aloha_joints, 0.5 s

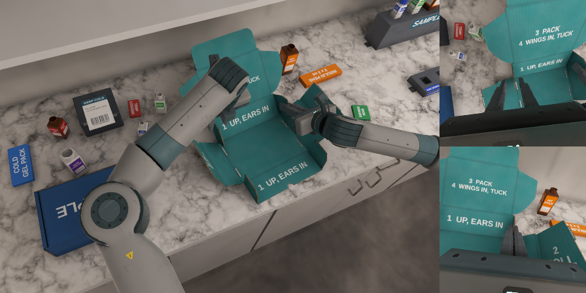R joints 76 43 -78 106 32 -61 62, 801 -184 61, 82 16 -55, 19 -98 0, 2. L joints 100 18 -87 76 87 -88 65, 752 64 132, 25 -4 -97, 12 -99 8, 35. Torso joints 644. Base. Camera 268 257 872, 47 -20 -86, -31 -95 5
[1.743, 0.320, -1.515, 1.328, 1.510, -1.541, 1.140, 0.27, 1.321, 0.744, -1.362, 1.854, 0.566, -1.073, 1.079, 0.02, 0.644, 0.000, 0.000, 0.000]

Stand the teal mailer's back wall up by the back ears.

[1.665, 0.302, -1.558, 1.297, 1.457, -1.460, 1.131, 0.27, 1.318, 0.744, -1.361, 1.853, 0.559, -1.072, 1.083, 0.00, 0.643, 0.000, 0.000, 0.000]
